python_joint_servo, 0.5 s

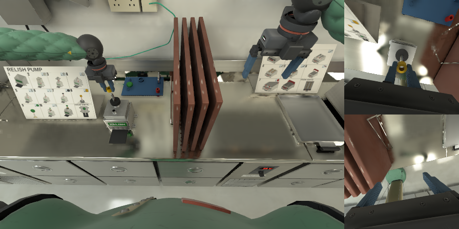R joints 65 60 -45 138 98 -114 75, 508 -268 1346, 0 0 -100, 0 -100 0, 110. L joints 104 60 -120 120 -94 71 -120, 648 312 1127, 0 0 -100, 2 -100 0, 25. Torso joints 903. Base. Camera 135 2 1651, 58 1 -82, 2 -100 0
right.servo_j([1.128, 1.050, -0.793, 2.415, 1.714, -1.986, 1.308])
right.gripper.move(0.110)
left.servo_j([1.807, 1.050, -2.090, 2.098, -1.634, 1.240, -2.090])
left.gripper.move(0.025)
torso.move(0.903)
base.move(0.000, 0.000, 0.000)

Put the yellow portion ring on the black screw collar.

right.servo_j([1.132, 1.051, -0.790, 2.417, 1.720, -1.988, 1.311])
left.servo_j([1.807, 1.048, -2.100, 2.098, -1.640, 1.230, -2.087])
left.gripper.move(0.000)
torso.move(0.900)
